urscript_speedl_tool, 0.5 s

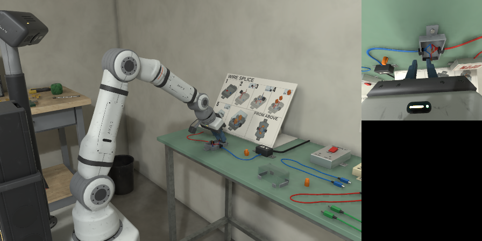R 160 484 1249, 45 82 34, -60 0 80, 24. Base. Camera 534, -1 31 95, 100 3 0

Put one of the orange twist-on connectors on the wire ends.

speedl(in_tool([-0.033, -0.138, -0.049, -0.10, 0.19, -0.27]), a=5)
rq_move(181)
set_base([0.000, 0.000, 0.000])
